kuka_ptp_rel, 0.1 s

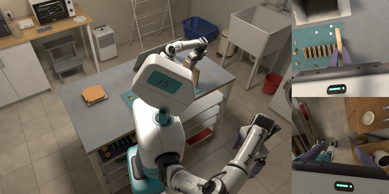R joints -16 138 46 100 140 -98 41, 360 -253 1238, 0 0 -100, 0 -100 0, 128. L joints -47 130 14 53 -60 79 -87, 462 658 1037, -10 26 -96, 94 34 0, 15. Torso joints 387. Base. Camera -102 -650 2132, 10 69 -72, 98 -18 -4

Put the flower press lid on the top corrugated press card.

R: PTP_REL {A1 -0.04, A2 0.04, A3 0.00, A4 -0.05, A5 0.01, A6 0.00, A7 -0.02}
L: PTP_REL {A1 1.27, A2 1.08, A3 0.06, A4 -2.50, A5 0.54, A6 3.43, A7 -2.03}
L: GRIP(0.0)
